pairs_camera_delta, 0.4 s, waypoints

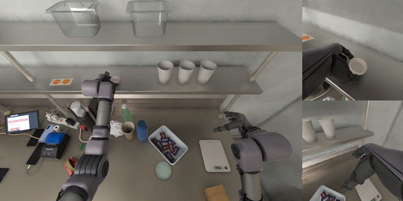R 332 101 581, -41 19 89, 71 -55 44, 96, tips 15 -12 123, 26 105 124, 5 106 125, -16 106 122, -40 102 103. L -229 -114 755, 50 5 87, 71 55 -44, 24, tips 14 -17 124, 23 -70 125, 5 -43 67, -11 -40 59, -27 -38 54. Base. Head 0 52. Camera 975, 0 -62 -78

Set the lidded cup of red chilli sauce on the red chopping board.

R: position x=+0 y=+0 z=+0 thumb thumb_x=+0 thumb_y=+0 thumb_z=+0 index index_x=+0 index_y=+0 index_z=+0 middle middle_x=+0 middle_y=+0 middle_z=+0 ring ring_x=+0 ring_y=+0 ring_z=+0 | L: position x=+0 y=+3 z=-32 grip=-15 thumb thumb_x=+4 thumb_y=-15 thumb_z=-2 index index_x=-1 index_y=+15 index_z=-4 middle middle_x=+0 middle_y=-1 middle_z=-3 ring ring_x=+0 ring_y=-2 ring_z=-2 little little_x=+0 little_y=-1 little_z=-2 | base forward=+0 left=+0 turn_left=+0.0
